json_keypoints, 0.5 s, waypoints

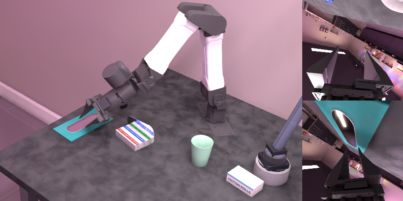R 494 -314 833, 81 0 -58, -45 63 -63, 31. L 262 345 912, 91 -31 -28, 23 93 -28, 75. Camera 668 987 1751, -24 -81 -54, -97 25 6
{"right": {"points": [396.9, -314.6, 902.8, 506.1, -330.3, 849.1, 482.8, -298.2, 816.8]}, "left": {"points": [153.0, 382.3, 945.9, 272.9, 389.4, 898.6, 251.1, 300.9, 925.5]}}

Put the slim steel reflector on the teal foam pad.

{"right": {"points": [388.5, -315.3, 980.4, 501.1, -336.4, 921.0, 451.9, -266.9, 878.9]}}
